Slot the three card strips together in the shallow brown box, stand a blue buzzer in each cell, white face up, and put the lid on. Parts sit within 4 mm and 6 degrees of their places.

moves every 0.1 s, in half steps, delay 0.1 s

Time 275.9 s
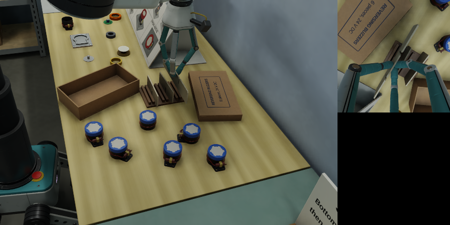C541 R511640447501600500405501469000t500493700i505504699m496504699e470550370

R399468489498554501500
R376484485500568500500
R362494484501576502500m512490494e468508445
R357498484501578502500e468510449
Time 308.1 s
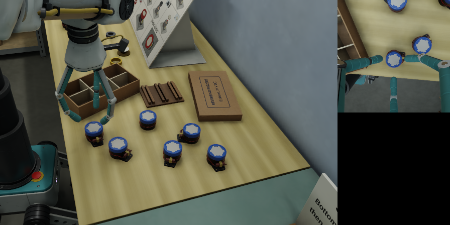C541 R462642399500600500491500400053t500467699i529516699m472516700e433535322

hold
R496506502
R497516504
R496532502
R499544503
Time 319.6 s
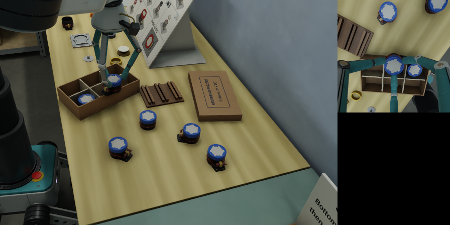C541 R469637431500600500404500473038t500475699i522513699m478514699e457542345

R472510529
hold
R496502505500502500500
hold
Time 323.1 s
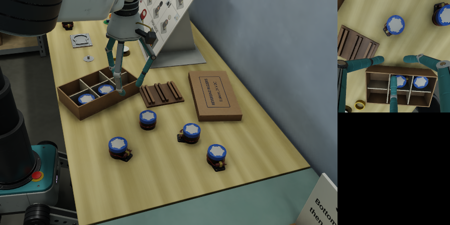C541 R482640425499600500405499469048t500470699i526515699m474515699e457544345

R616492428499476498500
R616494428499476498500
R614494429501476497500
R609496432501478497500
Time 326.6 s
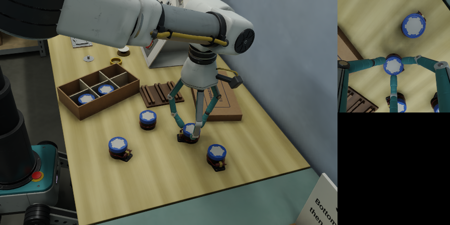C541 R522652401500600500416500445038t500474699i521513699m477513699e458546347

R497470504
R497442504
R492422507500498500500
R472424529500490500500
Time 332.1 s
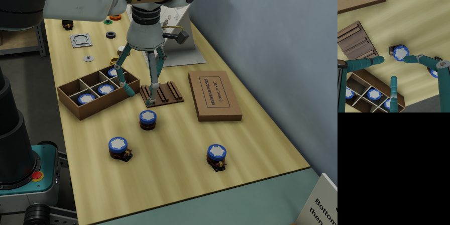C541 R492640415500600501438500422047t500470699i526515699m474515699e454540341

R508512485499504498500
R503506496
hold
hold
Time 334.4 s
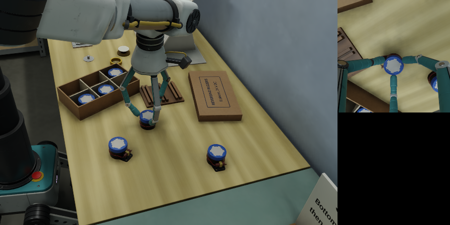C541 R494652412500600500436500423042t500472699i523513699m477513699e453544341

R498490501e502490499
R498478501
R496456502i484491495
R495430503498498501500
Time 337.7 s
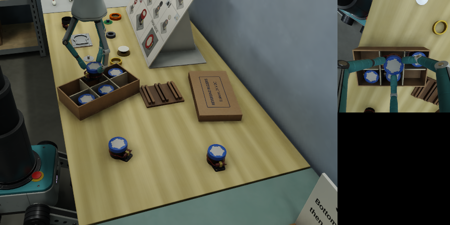C541 R456639446500600500598500522039t500474699i522513699m478513699e469538363

R498532501
R498532501
R496528502
hold
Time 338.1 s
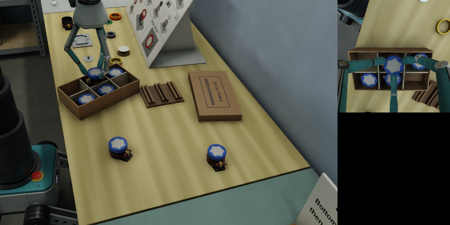C541 R456644445500600500598500522039t500474699i522513699m478513699e469541363

hold
R498500501
Ri483492495m516491495
hold
hold
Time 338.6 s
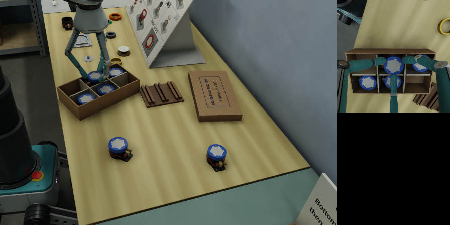C541 R456647445500600500598500521039t500474699i522513699m478513699e469542364

Rt500505499i492496498m508496498
Rt500501500i501500500m501500500
Rt500499500m499501500
Rt500498500i501501500m499501500
Ri501500500m499500500
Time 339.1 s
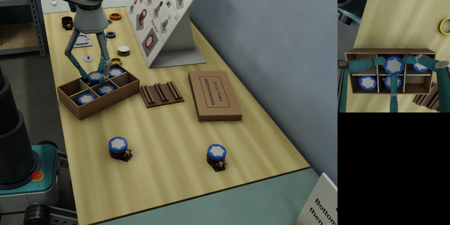C541 R456647445500600500598500521042t500473699i524514699m477514699e469542364

hold
R499492503i501500500m499501500
R499480503t500499500i501501500m498501500
R503468489500502500500
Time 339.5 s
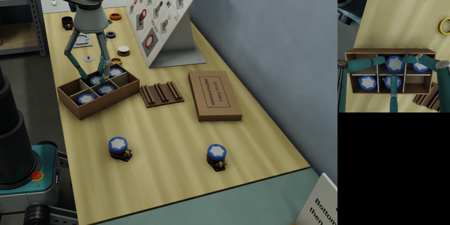C541 R456647445500600500598500521044t500472699i525514699m476514699e469542364

R511462462500506500500i501501500
R522468431500508500500t500499500e463462422
R532478403500512500500
R539488386500512500500t500499501
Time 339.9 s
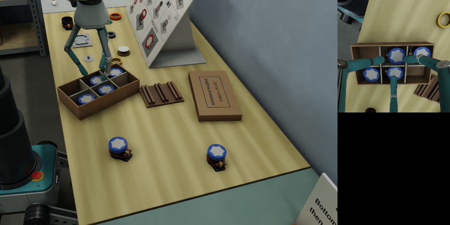C541 R458641440500600500598500519047t500470699i526515699m474515699e466538357

R541492378500514500500
R540494376497514499500m499500500
R543494377497514499500
R544494379497514499500
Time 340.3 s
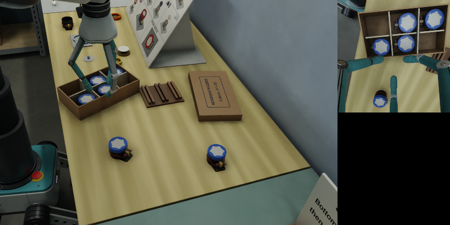C541 R465640420500600501599500511047t500469700i526515699m474515699e453533338

R542494380500514500500
R539496383500514500500e417482438
R537500391499512498500
R530508413499510498500
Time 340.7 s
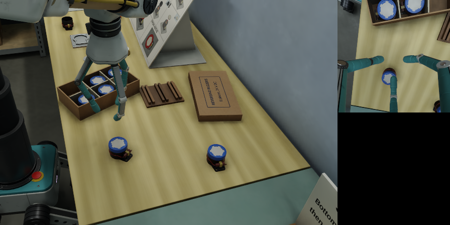C541 R472639401500600500600500504048t500469700i526515699m474515699e438530325

R520516444
R507516471
R501510490
hold
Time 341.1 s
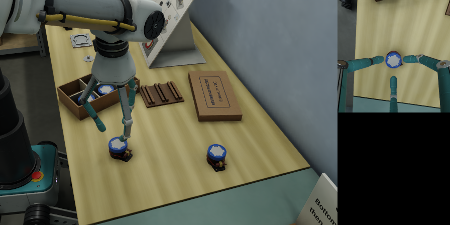C541 R477642387500600501600500498048t500469700i526515699m474515699e432530321

hold
hold
R497506504t500497500i503502501m498502501
R497516504
R497532504m498501500
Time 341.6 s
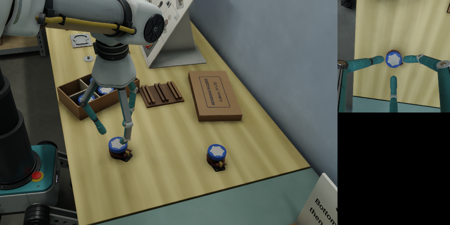C541 R478643386500600500600500498049t500469700i526515699m473515699e432530321

R499544503i501501500
R499542503
R498532501
R496518502
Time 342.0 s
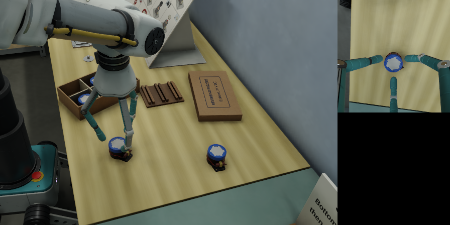C541 R478649386500600500600500498054t500467700i529517700m471516699e434532323

hold
hold
hold
Rt500503500i497498500m502499500
Rt500505500i495497500m504498500
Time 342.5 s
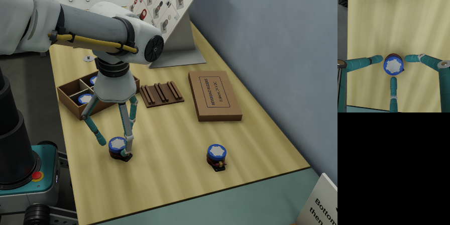C541 R478652386500600500600500498054t500467700i529517700m471516699e435533323

Rt500506500m504498500
Rt500506500i495497500m504498500
Rt500505500i495497500m504498500
Rm504498500
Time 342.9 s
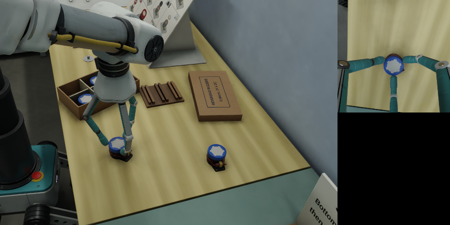C541 R478652386500600500600500498043t500473700i524514700m475514699e435533323

Rt500504499i495497498m505497499
Rt500509497i488493496m511493496
Rt500515495i482490493m518489494
Ri482490494
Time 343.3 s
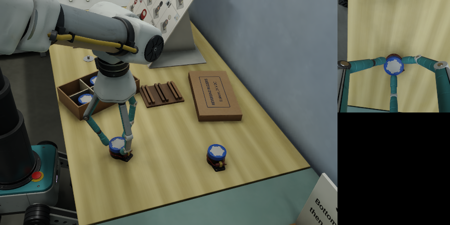C541 R478652386500600500600500498039t500475699i522513700m477514699e435533323

R498496501
R498486501i483489494m518489494
R498470501
R497442504498502501500
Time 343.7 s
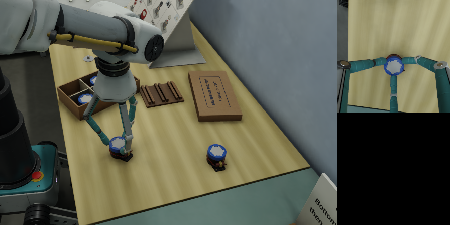C541 R478651386500600500600500498038t500476699i521513699m477514699e435533323

R493422508498506501500
R481424528500528500500
R465442549500552500500e499486498
R451466570500574500500e520494512
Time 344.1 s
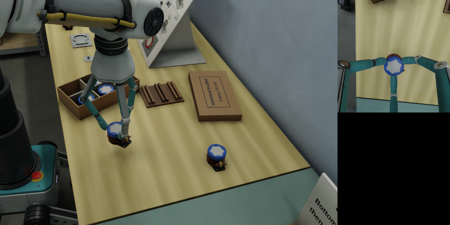C541 R476640388500600500599500489038t500476699i522513699m477514699e432530321

R444484582500586500500
R440494587498592501500
R437498586500594500500
R440498587500594500500
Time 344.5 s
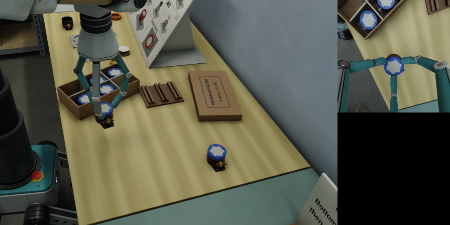C541 R467637402500600500582500443038t500476699i522513699m477514699e437530325

R437498586501596502500e549522540
R440498587501596502500e553524548
R438498588500596500500e555528552
R440498587500594500500e554534557
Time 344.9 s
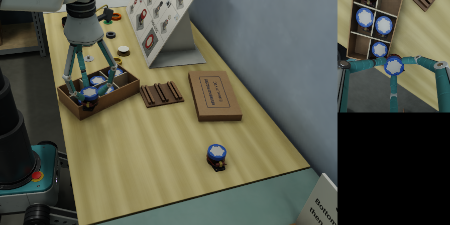C541 R457637416499600500539500408038t500476699i522513699m477514699e447534333

R439498585500592500500e551538561
R447498574500584500500
R455500563500572500500
R467506545500550500500
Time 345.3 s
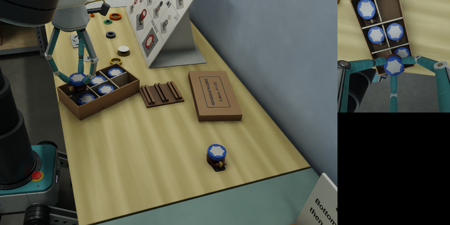C541 R447637430499600500488500401038t500476699i522513699m477514699e457540344

R479512529502532499500
R487510514
hold
R496500502
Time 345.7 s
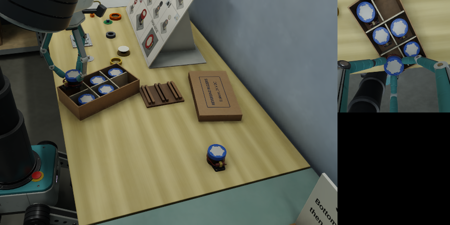C541 R444639435500600500470500405038t500476699i522513699m477514699e460545350

Rt500512497i483490494m519490494
hold
hold
R498506501
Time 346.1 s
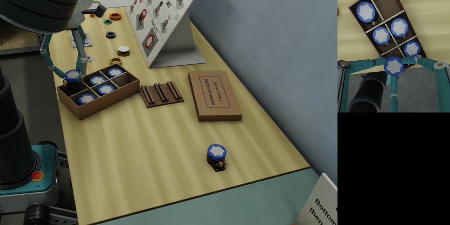C541 R444639435500600501470500405038t500476699i522513699m477514699e460546350

R499516503497500499500
R499526503
R499532503
R499532503
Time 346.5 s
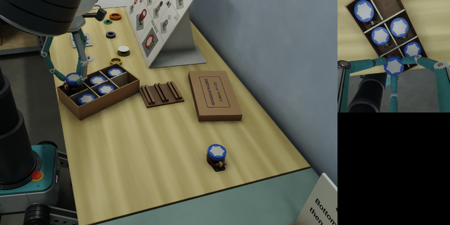C541 R444642435500600500470499405038t500476699i522513699m477514699e460547351

R496528502
R496518502i482491495m518489494
hold
hold
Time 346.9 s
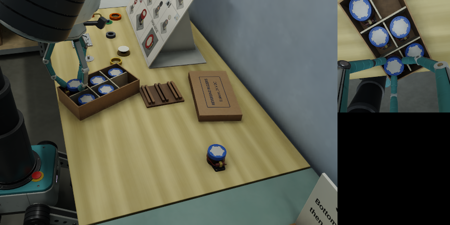C541 R444647435500600499470499405038t500476699i521513699m477514699e460550352

hold
Rt500509498i487493496m514492496
Rt500503499i495498499m505497499
Rt500499500i501500500m499500500
Rt500499500i501501500m499501500
Rt500498500i502501500m499501500
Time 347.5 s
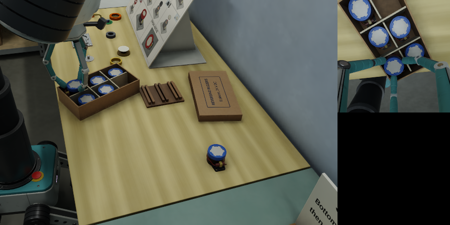C541 R444647435500600499470499405041t500474699i523514700m475514700e460550352

R499498503t500498500i502501500m498501500
Rt500498500
Rt500498500i502501500m499500500
R498496501t500498500
R498484501i501500500
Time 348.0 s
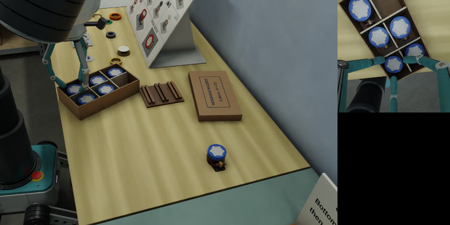C541 R444647435500600499470499405046t500472699i525515700m473516700e460550352

R502472499
R526464486
R556464470e479454452
R587474451t500499501e467450438
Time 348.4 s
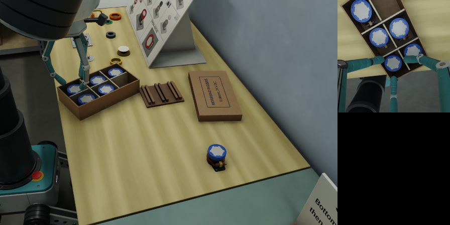C541 R445644434500600499470499405048t500470699i526515700m473515700e460548350

R605486439e461454437
R614494434
R620494431
R621494433
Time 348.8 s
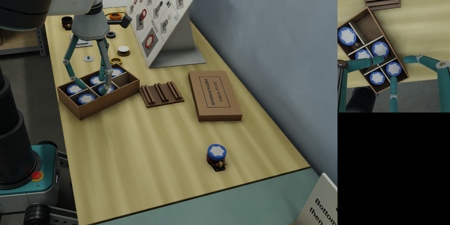C541 R460641426500600500470499405048t500469700i526515700m473515700e455540341

R621494433
R619496434
R619496434
R620496431
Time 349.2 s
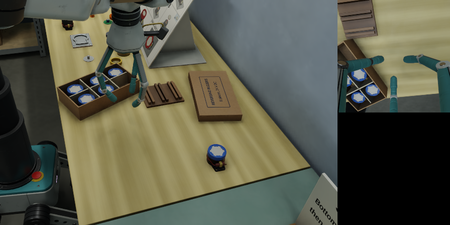C541 R483640413499600500470499405049t500469700i526515700m473515700e451537337

R620494431
R620494431e508494507
R618494432e515498515
R618494432e521502523
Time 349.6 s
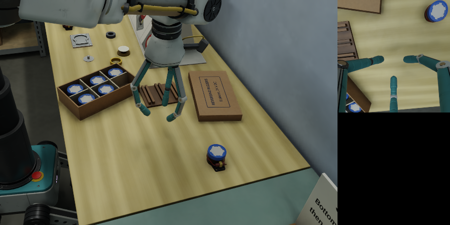C541 R504640401499600500470500405048t500469700i526515700m473515700e451537337

R617494435e524506528
R612500437e532512537
R599504444e530514538
R571512459e525516534
